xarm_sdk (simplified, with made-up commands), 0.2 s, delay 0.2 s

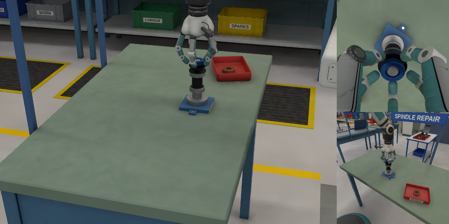R 571 -133 167, 0 0 -100, 96 -27 0, 52, tips 0 -34 146, 32 -10 146, 20 27 146, -20 27 146, -32 -10 146. Base. Camera 91 1225 724, 35 -81 -46, -92 -39 -2
arm.set_servo_cartesian([571.4, -133.3, 167.4, -179.8, -0.1, 74.4])
arm.set_gripper_position(277)
arm.move_thumb(0.0, -33.8, 146.4)
arm.move_index(32.1, -10.4, 146.3)
arm.move_middle(20.1, 27.4, 146.0)
arm.move_ring(-19.7, 27.1, 146.2)
arm.move_little(-32.0, -10.0, 146.1)
base.move(0.0, 0.0, 0.0)

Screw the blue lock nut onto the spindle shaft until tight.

arm.set_servo_cartesian([571.4, -134.1, 167.5, -179.7, -0.1, 121.9])
arm.set_gripper_position(276)
arm.move_thumb(0.0, -34.2, 145.7)
arm.move_index(32.5, -10.9, 146.2)
arm.move_middle(20.1, 27.6, 146.0)
arm.move_ring(-19.9, 27.2, 146.1)
arm.move_little(-32.4, -10.0, 146.0)
base.move(0.1, -0.1, 0.0)
